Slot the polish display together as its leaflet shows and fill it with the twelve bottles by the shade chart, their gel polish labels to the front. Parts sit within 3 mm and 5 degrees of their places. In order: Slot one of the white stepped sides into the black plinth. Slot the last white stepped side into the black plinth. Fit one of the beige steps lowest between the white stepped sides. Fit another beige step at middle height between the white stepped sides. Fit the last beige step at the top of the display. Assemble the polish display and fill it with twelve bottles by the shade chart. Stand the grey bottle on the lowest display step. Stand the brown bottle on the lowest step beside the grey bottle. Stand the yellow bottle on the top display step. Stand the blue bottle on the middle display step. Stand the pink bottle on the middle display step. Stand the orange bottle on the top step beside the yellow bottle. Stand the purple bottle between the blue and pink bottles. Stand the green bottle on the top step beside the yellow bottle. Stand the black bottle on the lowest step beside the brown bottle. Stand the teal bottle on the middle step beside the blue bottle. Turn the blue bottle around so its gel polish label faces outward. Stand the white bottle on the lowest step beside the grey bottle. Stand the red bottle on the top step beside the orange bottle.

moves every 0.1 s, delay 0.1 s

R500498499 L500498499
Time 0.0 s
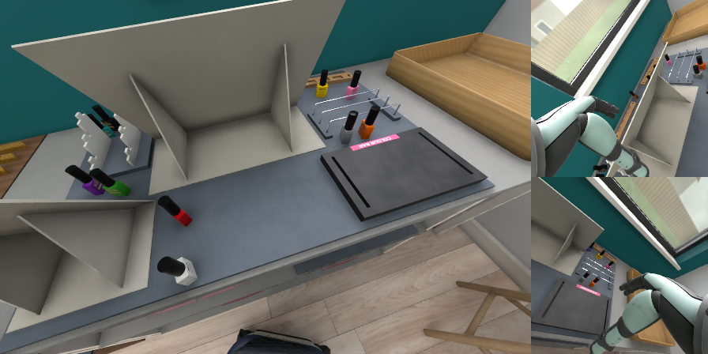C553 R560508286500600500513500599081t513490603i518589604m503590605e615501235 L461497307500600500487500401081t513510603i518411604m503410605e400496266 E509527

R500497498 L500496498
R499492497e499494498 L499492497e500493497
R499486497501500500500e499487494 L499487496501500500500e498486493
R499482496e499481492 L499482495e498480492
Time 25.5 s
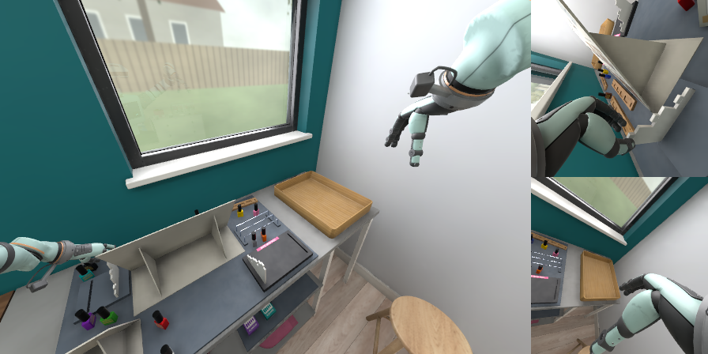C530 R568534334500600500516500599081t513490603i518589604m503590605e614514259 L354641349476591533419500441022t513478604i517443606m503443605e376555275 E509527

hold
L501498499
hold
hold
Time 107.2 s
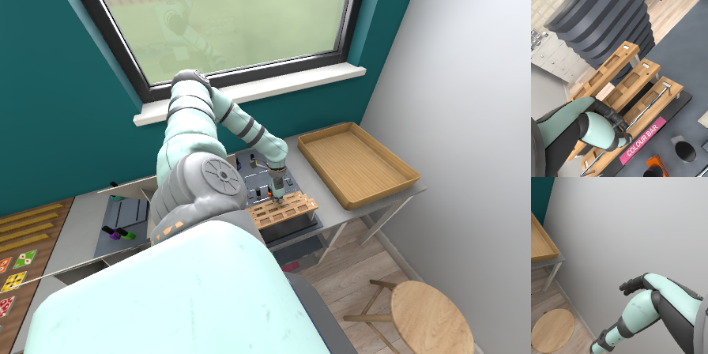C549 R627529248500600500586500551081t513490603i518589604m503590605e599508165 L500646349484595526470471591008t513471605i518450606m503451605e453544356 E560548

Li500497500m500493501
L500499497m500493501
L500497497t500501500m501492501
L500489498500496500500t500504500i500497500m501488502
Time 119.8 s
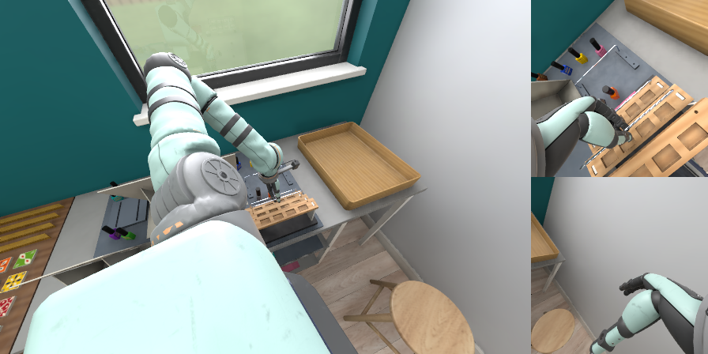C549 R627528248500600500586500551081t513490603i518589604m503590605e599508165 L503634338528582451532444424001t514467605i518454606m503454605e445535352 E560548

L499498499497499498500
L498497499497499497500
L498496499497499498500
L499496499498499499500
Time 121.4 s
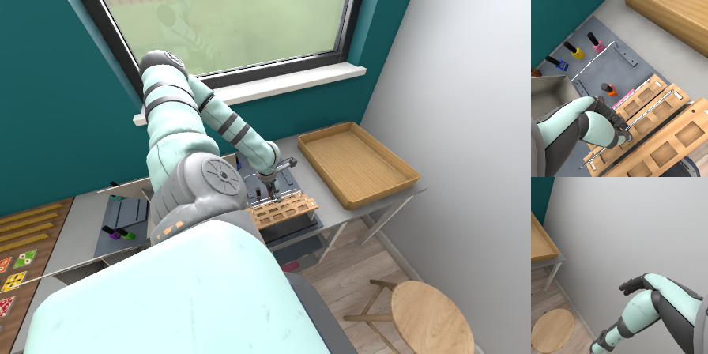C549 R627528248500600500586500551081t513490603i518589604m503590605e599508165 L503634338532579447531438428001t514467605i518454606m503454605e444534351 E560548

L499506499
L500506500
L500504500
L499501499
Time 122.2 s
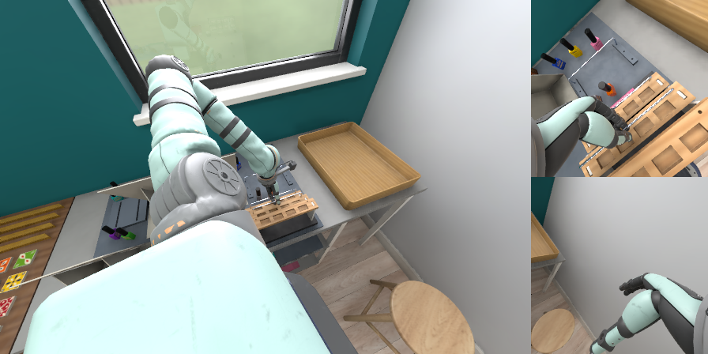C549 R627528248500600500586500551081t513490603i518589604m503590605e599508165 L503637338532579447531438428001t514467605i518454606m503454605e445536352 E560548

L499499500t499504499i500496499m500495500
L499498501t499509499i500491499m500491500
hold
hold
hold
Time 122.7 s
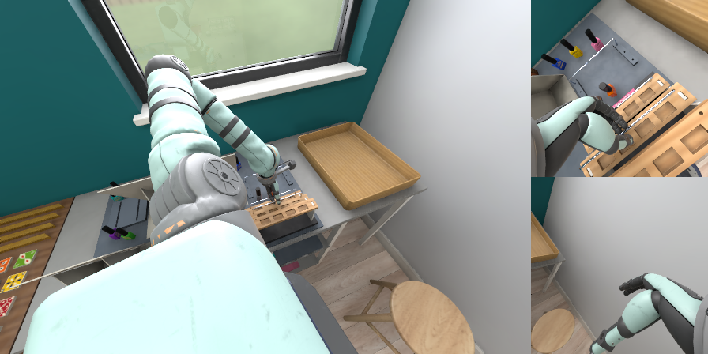C549 R627528248500600500586500551081t513490603i518589604m503590605e599508165 L503637338532579447531438428016t513475604i518446605m503446605e445536352 E560548

hold
L499489501500504500500t500503501i500497501m500497500
L499480504501509500500
L498484512502519501500t500502500i500498500
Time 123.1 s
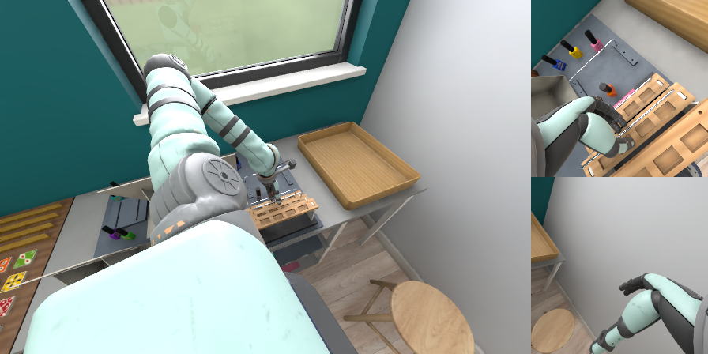C549 R627528248500600500586500551081t513490603i518589604m503590605e599508165 L503636339530579446530438427019t513477604i518445605m503445605e444534352 E560548

L497492519503528501500
L497498522504531501500
L497501521504531501500
L497502519504532500500
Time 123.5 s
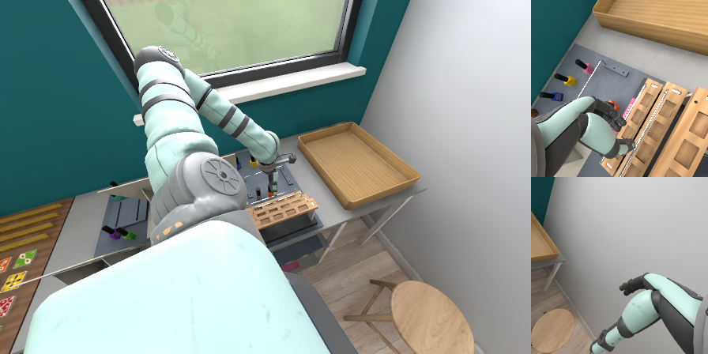C549 R627528248500600500586500551081t513490603i518589604m503590605e599508165 L501632346508581442501442418023t513479604i518443605m503443605e443532351 E560548

L497502516504532499500
L497502515504532499500
L497502514504532499500
L497502514504532498500
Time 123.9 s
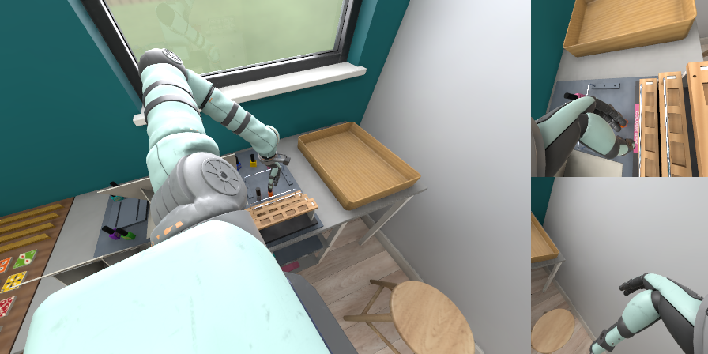C549 R627528248500600500586500551081t513490603i518589604m503590605e599508165 L499634354482584450462447425023t513479604i518443605m503443605e444533351 E560548

L496503514504532498500
L496503513503532498500
L496503513503532497500
L496503512503532496500
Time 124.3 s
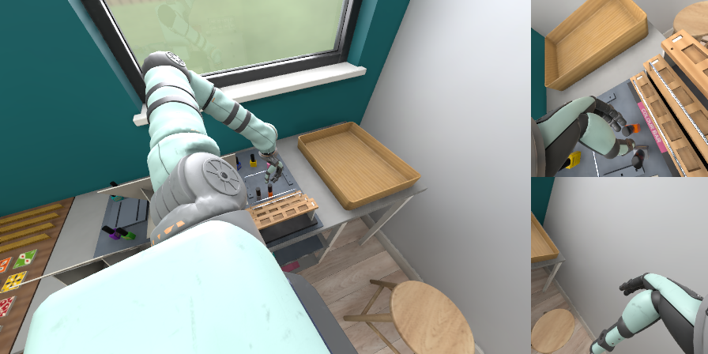C549 R627528248500600500586500551081t513490603i518589604m503590605e599508165 L497636362463587468429452450023t513479604i518443605m503443605e445534352 E560548

L496502512502532497500e504501502
L496502513502532497500
L496502513502532496500
L495503513501532496500
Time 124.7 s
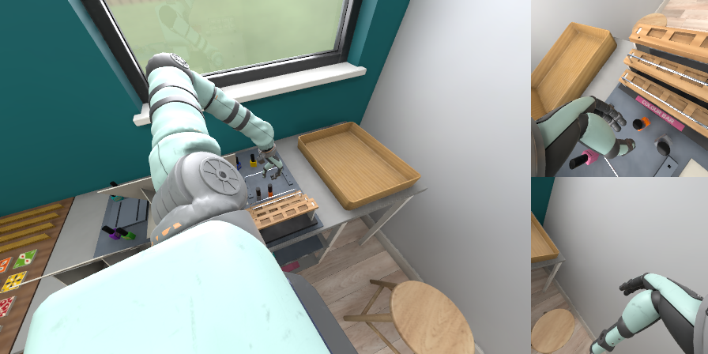C549 R627528248500600500586500551081t513490603i518589604m503590605e599508165 L495638369458591493410458494023t513479604i518443605m503443605e446536353 E560548

L494503514500532496500
L494503514500532496500
L494504514500532496500
L494504515499532496500
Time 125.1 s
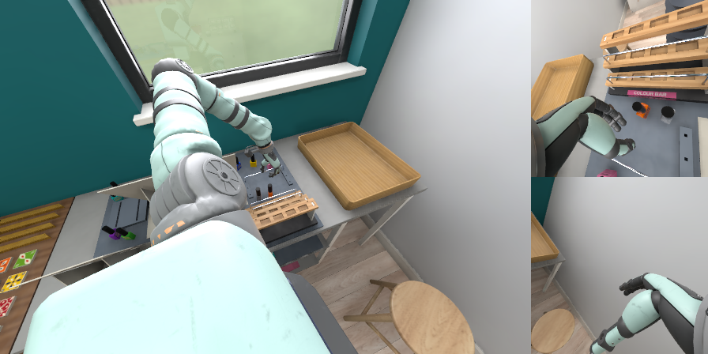C549 R627528248500600500586500551081t513490603i518589604m503590605e599508165 L493640376464593510413463532023t513479604i518443605m503443605e447538353 E560548

L494504516499532497500
L494505517499532497500
L493507518498531497500e513517506
L493509518498529497500
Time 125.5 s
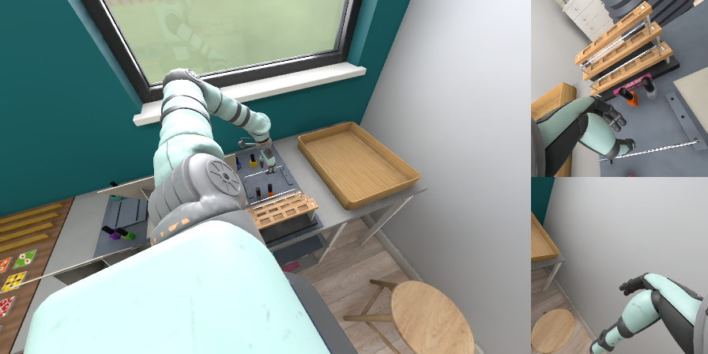C549 R627528248500600500586500551081t513490603i518589604m503590605e599508165 L491643384478595522436469570023t513479604i518443605m503443605e450544355 E560548

L495509516499525498500
L496506509499516499500
L498501502500506500500
L499499499
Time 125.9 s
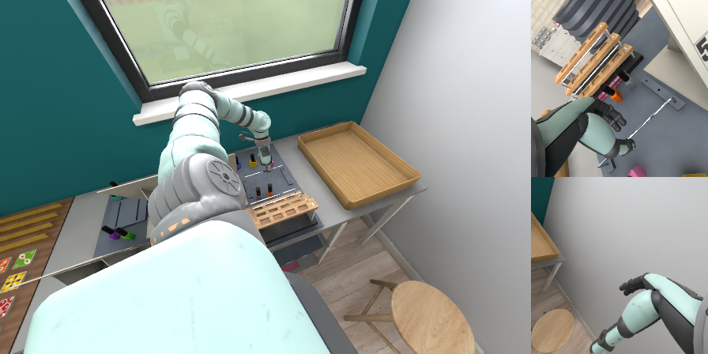C549 R627528248500600500586500551081t513490603i518589604m503590605e599508164 L489647390490596524465474590023t513479604i518443605m503443605e455552357 E560548

hold
hold
hold
L500507500
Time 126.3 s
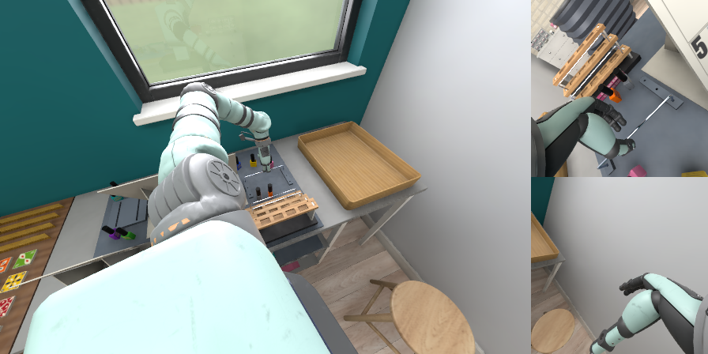C549 R627528248500600500586500551081t513490603i518589604m503590605e599508165 L489647391490596525465473590023t513479604i518443605m503443605e455552357 E560548

L501515500
L501516499501500500500
L500512498
L500506498
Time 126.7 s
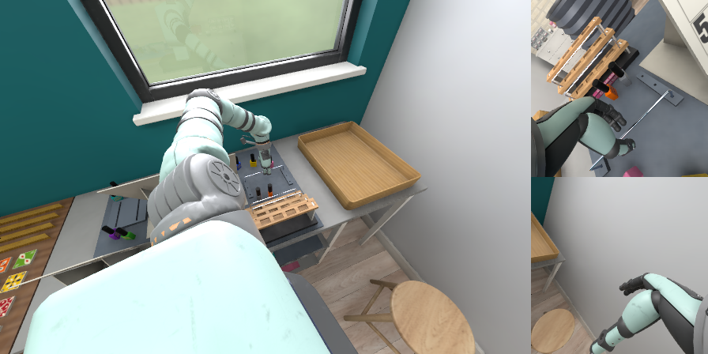C549 R627528248500600500586500551081t513490603i518589604m503590605e599508164 L489653391490596526465472590023t513479604i518443605m503443605e457557357 E560548

L500502499
hold
hold
hold
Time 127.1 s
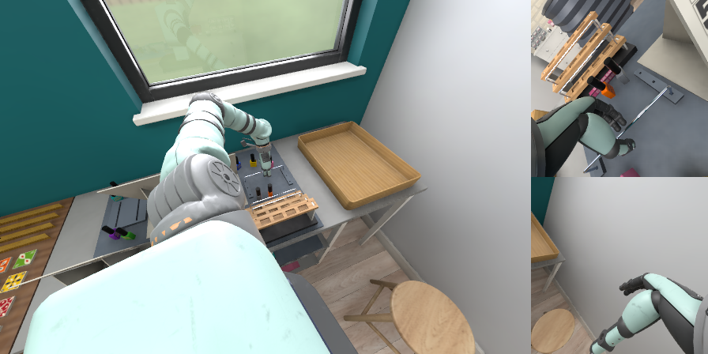C549 R627528248500600500586500551081t513490603i518589604m503590605e599508165 L489655391490596526465472590023t513479604i518443605m503443605e457558357 E560548

Lt501489500i500509500m500511500
hold
Li500509500m500510500
Lt500495500i500506500
hold
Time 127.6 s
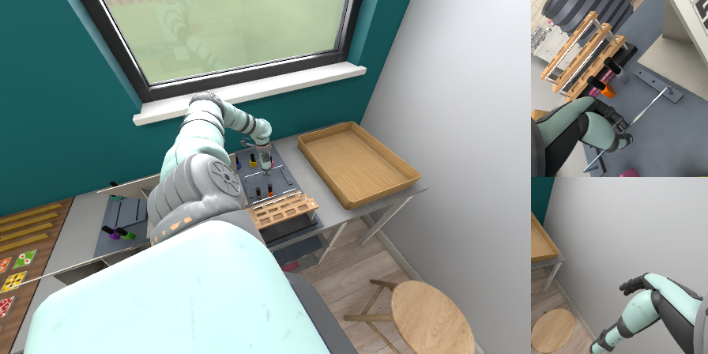C549 R627528248500600500586500551081t513490603i518589604m503590605e599508165 L489655391490596526465472590004t514469604i518452605m503453606e457558357 E560548

hold
hold
hold
hold
L500495499
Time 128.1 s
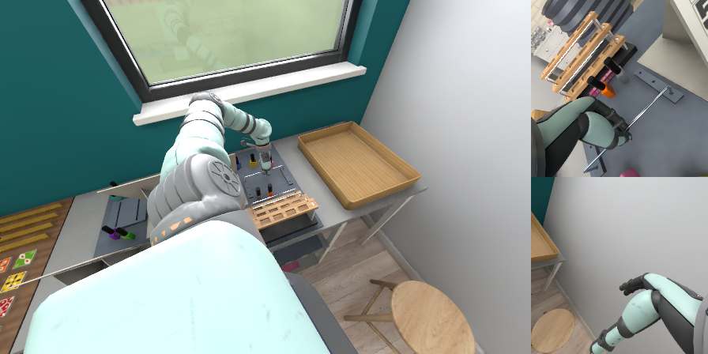C549 R627528248500600500586500551081t513490603i518589604m503590605e599508165 L489655391490596526465472590000t514467605i518454605m503454606e457558357 E560548

L500492499
L500491499
L499491498
L499491498
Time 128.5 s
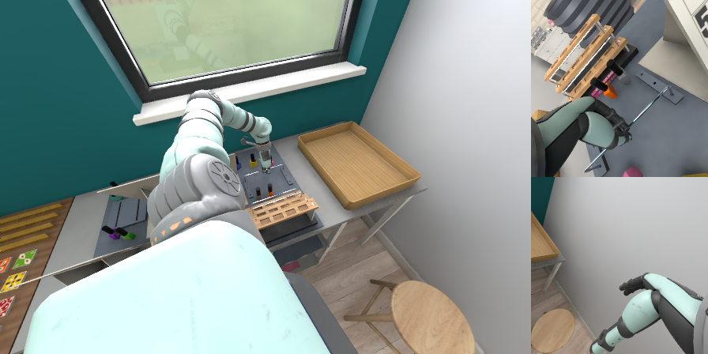C549 R627528248500600500586500551081t513490603i518589604m503590605e599508165 L489652391490596526465472590000t514467605i518454605m503454606e456556357 E560548

L500491499
L500493499
hold
L499497499
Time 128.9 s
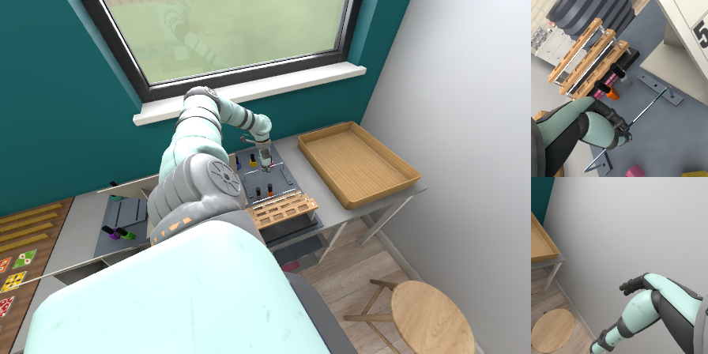C549 R627528248500600500586500551081t513490603i518589604m503590605e599508165 L489650391490596526465472590000t514467605i518454605m503454606e456554357 E560548

hold
hold
hold
hold
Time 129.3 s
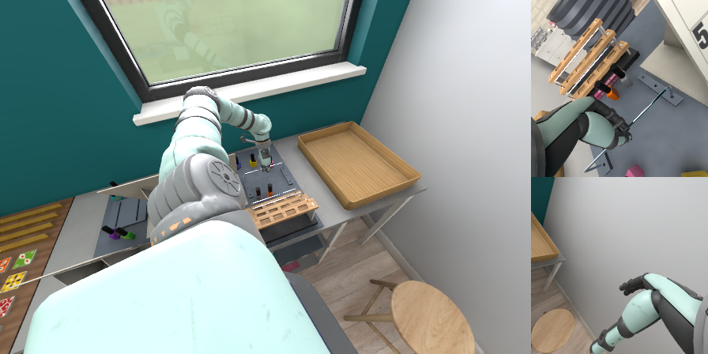C549 R627528248500600500586500551081t513490603i518589604m503590605e599508165 L489650391490596526465472590000t514467605i518454605m503454606e456554357 E560548

hold
L501488496
L502479490
L505478475
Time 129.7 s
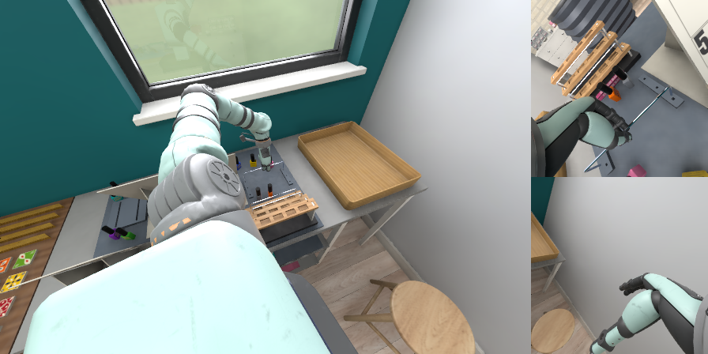C549 R627528248500600500586500551081t513490603i518589604m503590605e599508164 L489647390490596526465472590000t514467605i518454605m503454606e455552357 E560548

L508480461
L510480456500500500500
L512479455
L513478455
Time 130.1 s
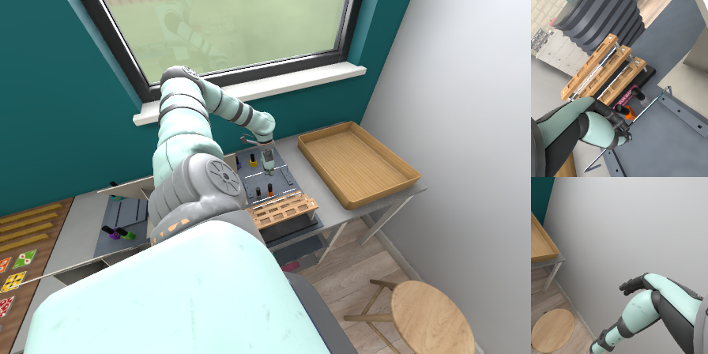C549 R627528248500600500586500551081t513490603i518589604m503590605e599508165 L494637372490596527465471589000t514467605i518454605m503454606e447540354 E560548

L513477455
L512477455500500500500
L512476455
L513476455
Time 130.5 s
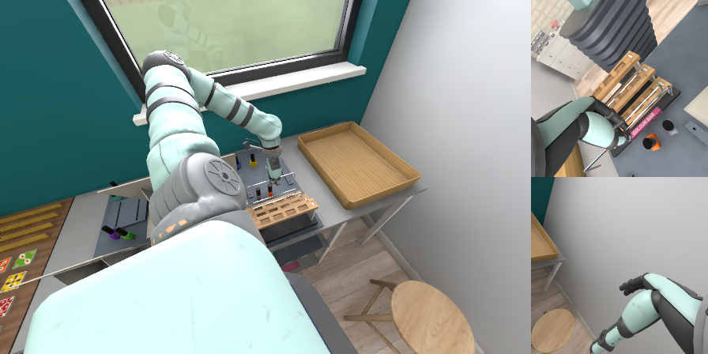C549 R627528248500600500586500551081t513490603i518589604m503590605e599508165 L499629355490595528466470589000t514467605i518454605m503454606e445534352 E560548

L513478455
L513482455
L512489456
L509501468
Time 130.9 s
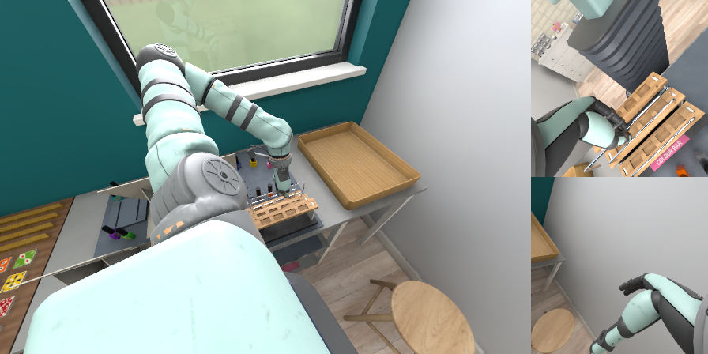C549 R627528248500600500586500551081t513490603i518589604m503590605e599508165 L505621336490595528466470589000t514467605i518454605m503454606e444531351 E560548

L505512481
L502511491
L500504496
hold
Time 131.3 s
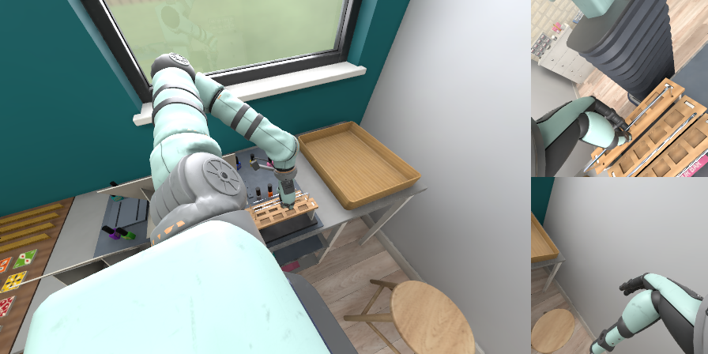C549 R627528248500600500586500551081t513490603i518589604m503590605e599508165 L507624329489596527466471589000t514467605i518454605m503454606e447536353 E560548

hold
hold
hold
hold
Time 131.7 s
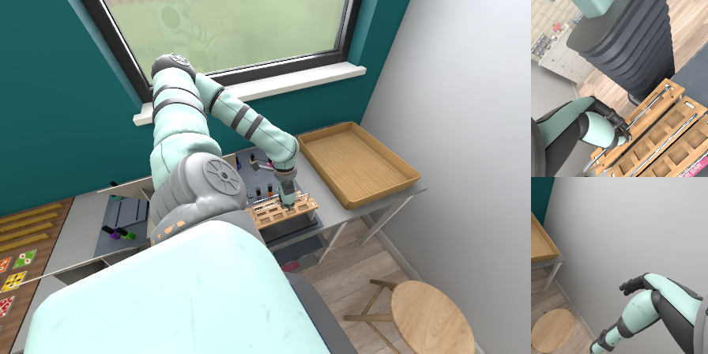C549 R627528248500600500586500551081t513490603i518589604m503590605e599508165 L507624328490596527466471589000t514467605i518454605m503454606e447536354 E560548

L499501500
L499503500
L499505499
L499506499
